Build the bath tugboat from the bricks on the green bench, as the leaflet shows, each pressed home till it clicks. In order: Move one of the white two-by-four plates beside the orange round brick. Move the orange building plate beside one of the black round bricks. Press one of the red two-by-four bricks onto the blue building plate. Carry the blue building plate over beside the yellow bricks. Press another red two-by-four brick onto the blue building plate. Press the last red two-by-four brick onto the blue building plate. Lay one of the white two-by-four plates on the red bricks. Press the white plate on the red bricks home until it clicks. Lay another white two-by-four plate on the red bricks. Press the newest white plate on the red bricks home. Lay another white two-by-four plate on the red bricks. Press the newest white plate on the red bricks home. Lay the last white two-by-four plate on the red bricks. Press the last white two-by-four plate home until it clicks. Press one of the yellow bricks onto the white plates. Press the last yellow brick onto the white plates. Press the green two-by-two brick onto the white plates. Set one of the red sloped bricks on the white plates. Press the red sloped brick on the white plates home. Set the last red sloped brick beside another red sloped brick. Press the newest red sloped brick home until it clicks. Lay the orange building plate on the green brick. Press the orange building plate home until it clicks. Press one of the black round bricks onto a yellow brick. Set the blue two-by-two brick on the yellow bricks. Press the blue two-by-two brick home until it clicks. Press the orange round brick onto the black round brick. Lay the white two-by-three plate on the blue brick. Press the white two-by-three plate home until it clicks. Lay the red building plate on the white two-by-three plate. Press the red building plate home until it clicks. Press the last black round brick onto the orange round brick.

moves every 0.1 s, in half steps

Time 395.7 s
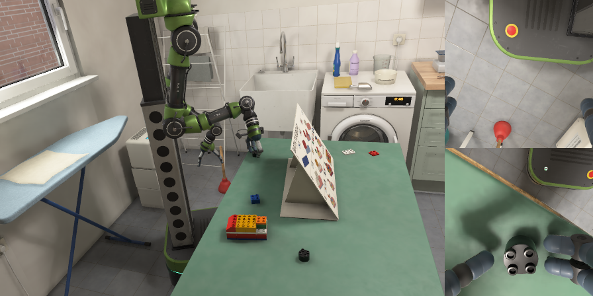C526 R517683593500600500472500596045t500468630i512531630m488531630e428636596 L453751711504600500400504494126t500575645i512426647m488426647e410632709

hold
hold
Rt500504500i500496500m500496500
Rt500512500i500488500m500488500
Rt500512500i500488500m500488500
Rt500512500i500488500m500488500
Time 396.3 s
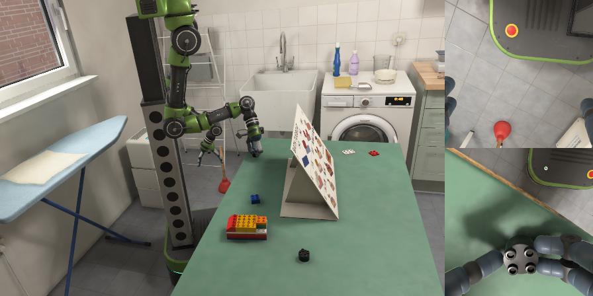C526 R517683594500600500472500596026t500478630i512521631m488521631e428636596 L453751711504600500400504494126t500575645i512426647m488426647e410632709

Rt500503500i500498500m500498500
Rt500504497i500498498m500498498
Rt500509493i500494496m500494496
Rt500512492i500491495m500491495
R499494498
R497462493i500490496m500490496
